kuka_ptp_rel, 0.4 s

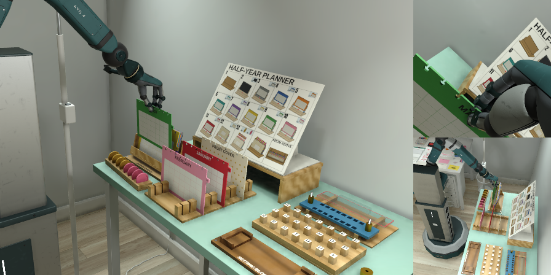R joints 91 19 118 -2 -1, 64 -557 224, -1 -14 -99, 0 -99 14, 0, tips 16 41 124, 21 51 125, 5 52 125. Torso joints 674. Base. Camera -1036 169 603, 70 -62 -34, -65 -76 5

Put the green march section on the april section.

PTP_REL {A1 -0.14, A2 3.23, A3 1.47, A4 -4.83, A5 -0.15}
GRIP(0.1)
